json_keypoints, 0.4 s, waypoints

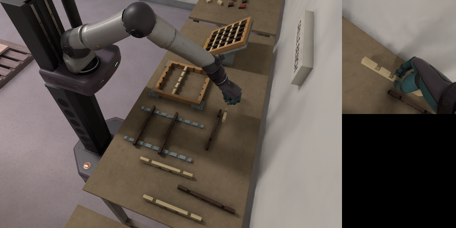R 695 162 884, 2 3 -100, 100 0 2, 7, tips 15 33 124, 24 55 126, 7 56 125, -9 40 62, -20 38 54. Base. Camera 680 -573 1697, -21 56 -80, 93 36 0
{"arm": {"points": [692.6, 159.3, 1004.1, 681.7, 162.4, 883.9, 708.7, 162.3, 884.5], "thumb": [14.9, 33.4, 124.0], "index": [23.7, 55.2, 125.6], "middle": [6.7, 55.6, 125.0], "ring": [-9.4, 40.0, 61.6], "little": [-20.1, 37.9, 54.4]}, "base": [0.0, 0.0, 0.000]}

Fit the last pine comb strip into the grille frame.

{"arm": {"points": [540.1, 222.0, 1003.8, 533.6, 229.0, 883.8, 553.6, 228.9, 884.4], "thumb": [16.9, 48.8, 118.8], "index": [21.8, 46.5, 121.9], "middle": [5.9, 48.1, 121.3], "ring": [-9.6, 40.1, 62.4], "little": [-20.0, 38.4, 54.9]}, "base": [0.0, -0.1, 0.000]}
